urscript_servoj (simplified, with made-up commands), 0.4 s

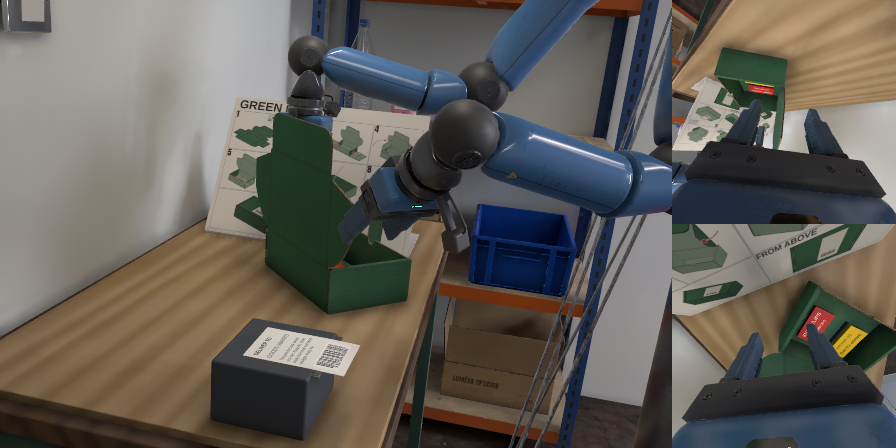R joints -10 28 75 3 -102 -63, 595 -114 159, 0 6 -100, -96 29 1, 62. L joints 24 -9 115 43 -91 -71, 448 209 177, 44 -56 -70, 80 60 3, 61. Torso joints 786. Base. Camera 418 1072 437, 8 -95 -28, -99 -11 7
right: servoj([-0.1697, 0.4912, 1.3043, 0.0584, -1.7811, -1.0917])
right: rq_move(88)
left: servoj([0.4112, -0.1630, 2.0015, 0.7566, -1.5817, -1.2400])
left: rq_move(88)
set_torso([0.786])
set_base([0.000, 0.000, 0.0000])

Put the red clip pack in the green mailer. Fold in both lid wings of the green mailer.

right: servoj([-0.1318, 0.6974, 0.9965, 0.0869, -1.6921, -1.4373])
left: servoj([0.4101, -0.1637, 2.0021, 0.7550, -1.5804, -1.2375])
set_base([0.000, 0.000, -0.0002])
